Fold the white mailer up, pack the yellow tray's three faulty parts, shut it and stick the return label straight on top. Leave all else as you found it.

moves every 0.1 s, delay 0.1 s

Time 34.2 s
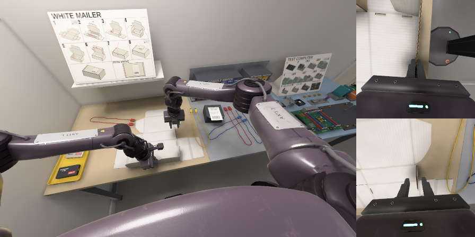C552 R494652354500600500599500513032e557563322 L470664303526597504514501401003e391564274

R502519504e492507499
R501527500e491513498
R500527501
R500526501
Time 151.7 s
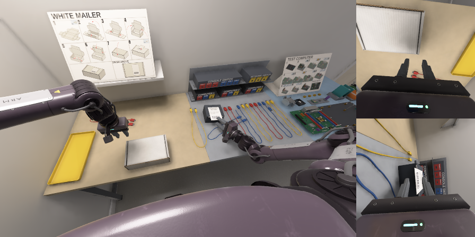C552 R562653368454523586499403525033e617571282 L429632326498599510402500480034e385539267

R500498506
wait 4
R500499498
hold
hold
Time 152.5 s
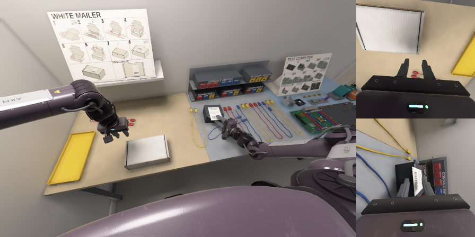C552 R562653372454523586499403526033e616572283 L430632326498599510402500480034e385539267

R499499498
hold
hold
R500499499500500500467
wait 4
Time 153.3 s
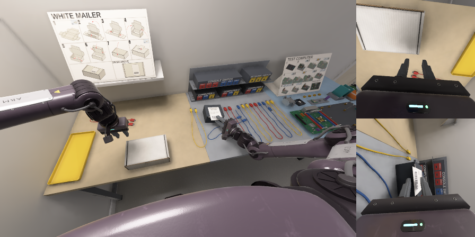C552 R562653371454523586499403526018e616572283 L430632326498599510402500480034e385539267

hold
R499501495
R499495491
R499489486
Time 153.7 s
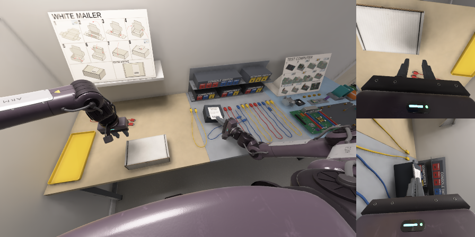C552 R562652372454522586499403524000e617571283 L430632326498599510402500480034e385539267

R500485482
R500482483 L499498496
R499481483
R498482482
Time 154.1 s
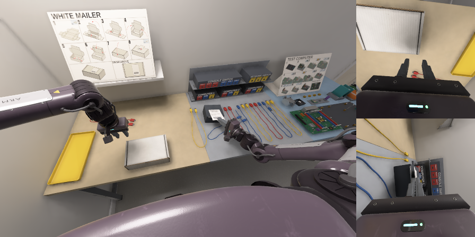C552 R562646365454523586499403526000e620566278 L429632326498599511402500480034e384539267

R497483479
R493485473
R488486464
R480488461
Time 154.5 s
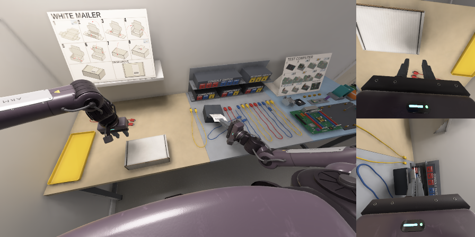C552 R561639356454524586499403526000e624560271 L430632326498599510402500480034e385539267

R472492463500499500500
R464496470500498500500
R458498478500497500500
R454500483500497500500e489522521
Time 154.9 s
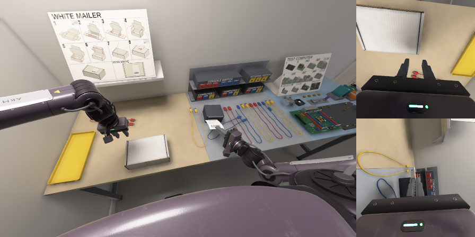C552 R550636341453524585499403526000e625560270 L429632326498599511402500480034e385539267

R453500484501497500500e486524526
R453499483501497500500
R454500482500498500500
R454501483500498500500
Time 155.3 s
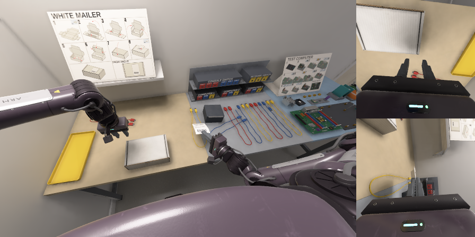C552 R529636333449523583497403526000e619570279 L430632326498599510402500480034e385539267

R454500483500497500500e478533513
R454500483500497500500
R454500483500497501500
R454500484500497500500e472535503
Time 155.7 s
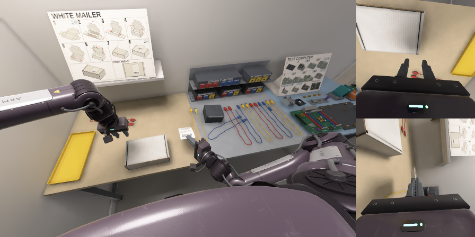C552 R509636326447524581496403526000e609585286 L430632326498599510402500480034e385539267

R455500484500497500500e470533501
R455500483500497500500e468533498
R455500483501497500500e467532493
R455501484500498500500
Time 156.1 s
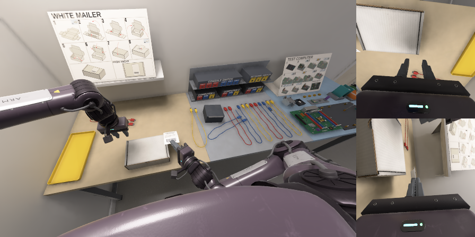C552 R489636319443523579496403526000e596600286 L430632326498599510402500480034e385539267

R455501485500498500500e463528491
R458501487e466525487
R465501490
R477500494
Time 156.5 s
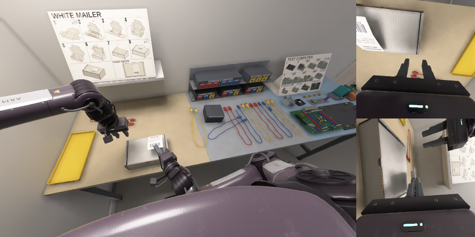C552 R469637313441523577495403525000e580613281 L430632326498599510402500480034e385539267

R491500497
hold
hold
hold
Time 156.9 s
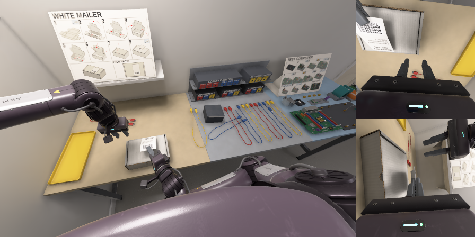C552 R463638312441523577495403525000e574616280 L430632326498599510402500480034e385539267

hold
hold
R502499500
hold
hold
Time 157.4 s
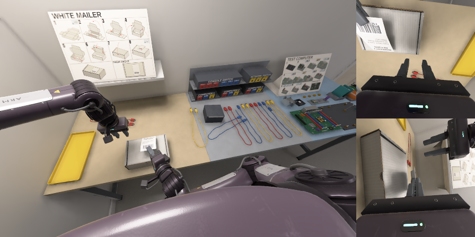C552 R463638312441523577495403525000e575616280 L430632326498599510402500480034e385539267

hold
R501506498 L515504503
R501513498 L529509507
R502515497 L536511509
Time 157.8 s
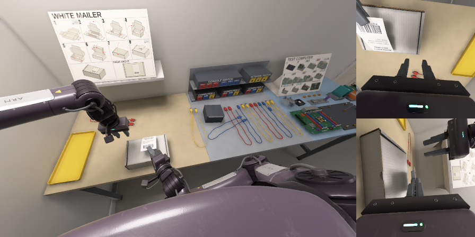C552 R463639312441523577495403525000e575616280 L432633327498599511402500480034e387539269

R502514496 L537511509
R502514494 L536512508
R502514494 L534513507e529507524
R501514494 L526516505
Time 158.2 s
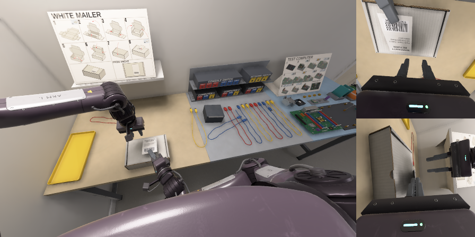C552 R463645311441523577495403525000e574617277 L447639331498599510402500480034e396542280

R501513495 L519519503
R501507497 L513521500500500500500
L509521499
L506517499
